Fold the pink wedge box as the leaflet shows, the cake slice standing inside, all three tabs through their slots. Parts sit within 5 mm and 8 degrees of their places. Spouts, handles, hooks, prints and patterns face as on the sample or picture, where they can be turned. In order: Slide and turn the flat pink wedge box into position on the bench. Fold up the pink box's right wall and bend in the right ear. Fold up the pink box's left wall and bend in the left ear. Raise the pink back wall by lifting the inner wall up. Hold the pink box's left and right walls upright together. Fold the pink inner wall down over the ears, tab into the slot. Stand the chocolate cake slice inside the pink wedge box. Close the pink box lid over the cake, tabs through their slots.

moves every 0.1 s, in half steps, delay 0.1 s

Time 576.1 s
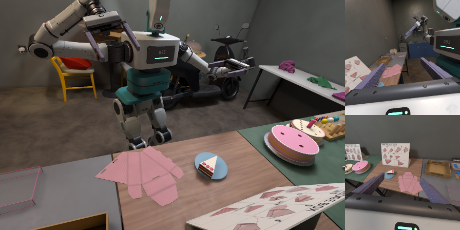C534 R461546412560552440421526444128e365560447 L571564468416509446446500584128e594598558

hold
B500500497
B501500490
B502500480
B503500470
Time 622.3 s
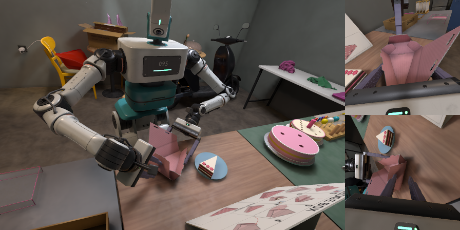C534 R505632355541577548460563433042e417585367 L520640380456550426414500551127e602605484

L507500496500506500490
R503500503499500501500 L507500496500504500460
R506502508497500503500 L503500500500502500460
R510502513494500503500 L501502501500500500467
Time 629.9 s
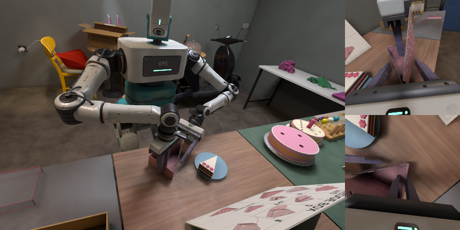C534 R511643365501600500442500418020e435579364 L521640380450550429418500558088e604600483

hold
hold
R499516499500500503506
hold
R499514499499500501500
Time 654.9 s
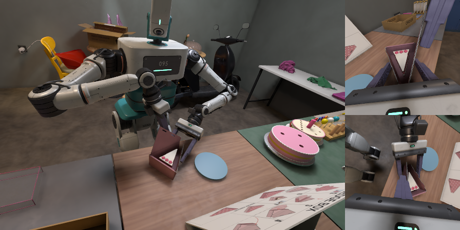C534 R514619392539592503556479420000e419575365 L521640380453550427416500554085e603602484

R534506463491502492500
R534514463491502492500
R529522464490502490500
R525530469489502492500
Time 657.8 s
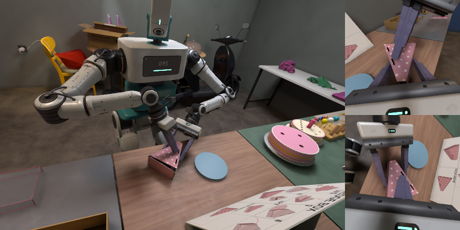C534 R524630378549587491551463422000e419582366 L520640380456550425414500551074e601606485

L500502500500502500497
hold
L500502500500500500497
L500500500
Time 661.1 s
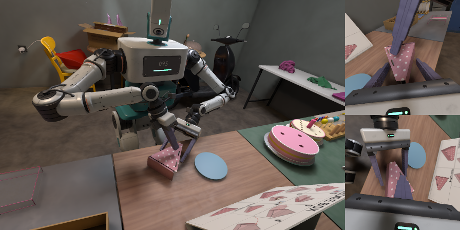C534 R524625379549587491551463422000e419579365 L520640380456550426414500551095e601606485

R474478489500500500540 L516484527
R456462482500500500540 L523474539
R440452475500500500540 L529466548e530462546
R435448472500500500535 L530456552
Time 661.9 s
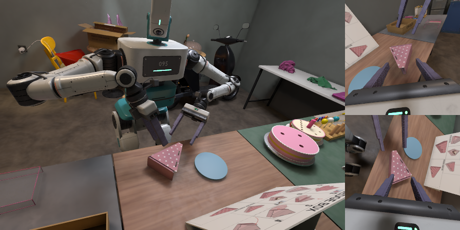C534 R505611371549587491550463422060e400571371 L529625396456550425414500551095e611592501

L510470515
L504486507
hold
hold
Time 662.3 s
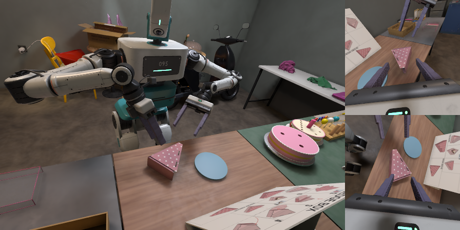C534 R504609371549587491551463422060e399570372 L532617401456550426414500551095e613586506

hold
hold
hold
hold
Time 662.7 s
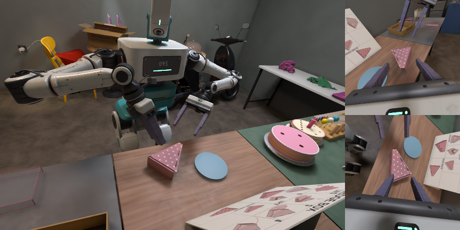C534 R504609371549587491550463422060e399570372 L532617401456550426414500551095e613586506

hold
hold
hold
hold
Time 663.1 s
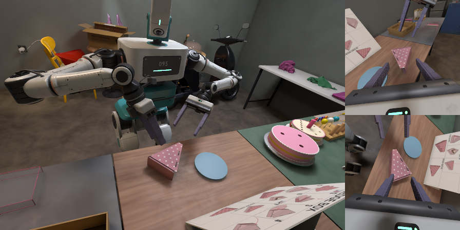C534 R504609371549587491550463422060e399570372 L532617401456550426414500551095e613586506

done
